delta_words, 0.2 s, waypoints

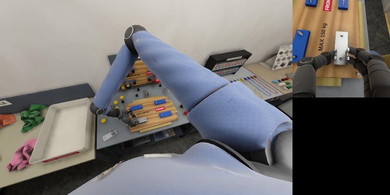R -93 793 363, 56 82 13, 27 -3 -96, 29, tips 0 -25 176, 15 26 178, -15 26 178. Camera 864, 0 79 61, 100 0 0

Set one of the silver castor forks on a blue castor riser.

R left 1 down 5 tipaway 0 close 15t500522492i500481493m500480493
